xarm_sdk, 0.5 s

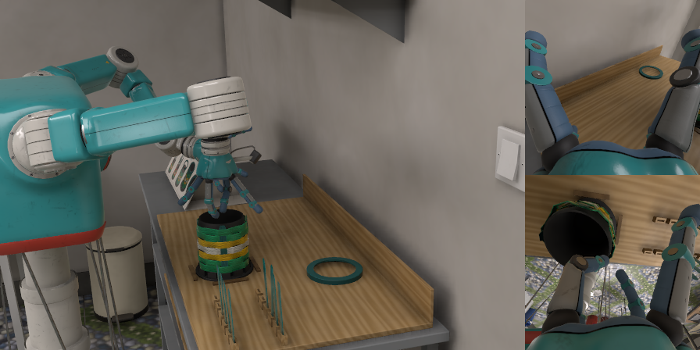R 364 -174 996, -1 -2 -100, -69 -72 2, 18, tips 0 -16 123, 94 0 110, 0 16 124, -92 0 112. L 511 141 1012, 70 -70 -14, -43 -57 70, 126, tips 0 94 109, 92 0 111, 0 -94 110, -95 0 109. Base. Camera -1 -1533 1492, 31 91 -29, 94 -34 -4
right.set_servo_cartesian([363.7, -173.6, 995.5, 178.8, -0.3, -44.0])
right.set_gripper_position(120)
right.move_thumb(0.0, -15.6, 122.8)
right.move_index(94.0, 0.0, 110.5)
right.move_middle(0.0, 15.6, 123.6)
right.move_ring(-92.5, 0.0, 111.8)
left.set_servo_cartesian([510.8, 141.1, 1011.8, 101.6, -44.7, 36.5])
left.set_gripper_position(850)
left.move_thumb(0.0, 93.8, 108.7)
left.move_index(92.1, 0.0, 110.5)
left.move_middle(0.0, -93.7, 109.5)
left.move_ring(-94.6, 0.0, 109.0)
base.move(0.0, 0.0, 0.0)

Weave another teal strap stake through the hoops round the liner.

right.set_servo_cartesian([329.0, -289.5, 988.6, 179.8, -0.2, -75.8])
right.set_gripper_position(124)
right.move_index(96.9, 0.0, 107.7)
right.move_middle(0.0, 16.2, 123.6)
right.move_ring(-96.6, 0.0, 107.9)
left.set_servo_cartesian([510.5, 141.1, 1011.8, 101.7, -44.7, 36.5])
left.move_thumb(0.0, 93.3, 108.8)
left.move_index(93.8, 0.0, 109.2)
left.move_middle(0.0, -94.0, 109.2)
left.move_ring(-94.0, 0.0, 109.0)
